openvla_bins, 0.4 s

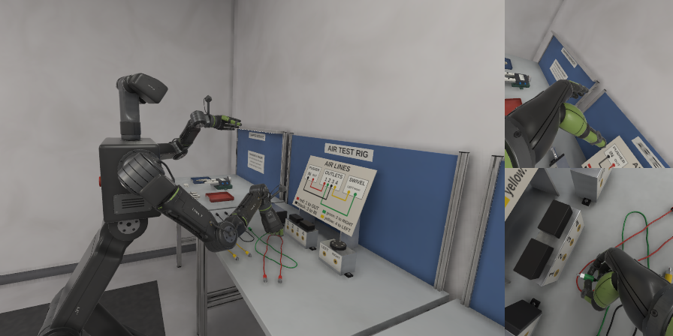R 111 284 1173, 14 60 79, 41 69 -60, 2, tips 18 34 106, 19 57 108, 6 45 62, -10 43 56, -22 42 51. L -68 -230 1322, 97 20 15, 9 28 -96, 96, tips 15 12 123, 21 -106 124, 4 -106 125, -13 -107 122, -28 -104 102. Base. Camera 535, 4 -98 -18

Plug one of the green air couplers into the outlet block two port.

141 138 127 126 146 148 0 128 128 128 128 128 128 128 128 128 128 128 128 128 128 128 128 128 128 128 128 128 255 128 128 128 128 128 128 128 128 128 128 128 128 128 128 128 128 128 128
